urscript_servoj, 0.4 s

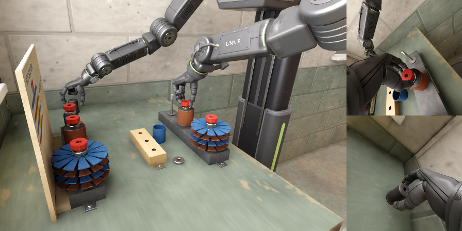R joints 27 20 -24 48 -9 -31 52, 621 -339 46, 17 -7 -98, 91 -37 18, 53, tips 13 6 104, 20 72 105, 5 72 105, -8 34 56, -18 33 51. L joints 45 40 -98 117 32 -40 14, 294 11 120, 0 0 -100, -21 98 0, 25, tips 16 -20 105, 21 -58 106, 4 -56 105, -8 -36 47, -18 -35 42. Torso joints 932. Base. Camera 658 595 358, -44 -81 -39, -88 46 4
servoj([0.4798, 0.3427, -0.4123, 0.8346, -0.1603, -0.5478, 0.9050]) # right
rq_move(87) # right
set_thumb([0.013, 0.006, 0.104]) # right
set_index([0.020, 0.072, 0.105]) # right
set_middle([0.005, 0.072, 0.105]) # right
set_ring([-0.008, 0.034, 0.056]) # right
set_little([-0.018, 0.033, 0.051]) # right
servoj([0.7864, 0.6903, -1.7186, 2.0432, 0.5619, -0.6967, 0.2358]) # left
rq_move(177) # left
set_thumb([0.016, -0.020, 0.105]) # left
set_index([0.021, -0.058, 0.106]) # left
set_middle([0.004, -0.056, 0.105]) # left
set_ring([-0.008, -0.036, 0.047]) # left
set_little([-0.018, -0.035, 0.042]) # left
set_torso([0.932])
set_base([0.000, 0.000, 0.0000])

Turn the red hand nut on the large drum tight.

servoj([0.4765, 0.3445, -0.4112, 0.8363, -0.1601, -0.5462, 0.9058]) # right
rq_move(106) # right
set_thumb([0.013, 0.011, 0.104]) # right
set_index([0.020, 0.067, 0.105]) # right
set_middle([0.005, 0.067, 0.105]) # right
set_ring([-0.009, 0.034, 0.056]) # right
servoj([0.7929, 0.6867, -1.7253, 2.0433, 0.5715, -0.6945, 0.2243]) # left
rq_move(225) # left
set_thumb([0.010, -0.036, 0.100]) # left
set_index([0.020, -0.048, 0.103]) # left
set_middle([0.005, -0.051, 0.103]) # left
set_base([0.000, 0.000, 0.0001])
